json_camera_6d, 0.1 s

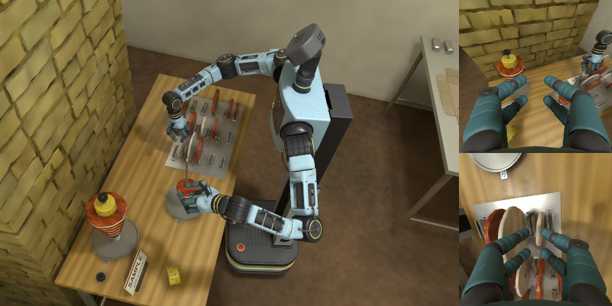R -236 -76 1804, 6 69 72, -95 -18 26, 16, tips 19 -16 131, 19 16 131, -19 16 131, -19 -16 131. L -143 138 1264, -77 -14 62, 56 -62 56, 26, tips 19 21 131, 19 -21 131, -19 -21 131, -19 21 131. Base. Camera 1531, 10 -61 -78
{"right": {"position": [-0.236, -0.076, 1.804], "rotation": [-0.314, 0.697, -0.645, -0.947, -0.184, 0.262], "gripper": 0.016, "thumb": [0.019, -0.016, 0.131], "index": [0.019, 0.016, 0.131], "middle": [-0.019, 0.016, 0.131], "ring": [-0.019, -0.016, 0.131]}, "left": {"position": [-0.143, 0.138, 1.264], "rotation": [-0.307, -0.776, -0.551, 0.557, -0.616, 0.557], "gripper": 0.026, "thumb": [0.019, 0.021, 0.131], "index": [0.019, -0.021, 0.131], "middle": [-0.019, -0.021, 0.131], "ring": [-0.019, 0.021, 0.131]}, "base": [0.000, 0.000, 0.000]}

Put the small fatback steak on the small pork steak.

{"right": {"position": [-0.233, -0.074, 1.813], "rotation": [-0.345, 0.722, -0.600, -0.930, -0.178, 0.320], "gripper": 0.016, "thumb": [0.019, -0.016, 0.132], "index": [0.019, 0.016, 0.131], "middle": [-0.019, 0.016, 0.132], "ring": [-0.019, -0.016, 0.131]}, "left": {"position": [-0.143, 0.138, 1.264], "rotation": [-0.307, -0.776, -0.551, 0.558, -0.616, 0.557], "gripper": 0.026, "thumb": [0.019, 0.021, 0.131], "index": [0.019, -0.021, 0.131], "middle": [-0.019, -0.021, 0.131], "ring": [-0.019, 0.021, 0.131]}, "base": [0.000, 0.000, 0.000]}
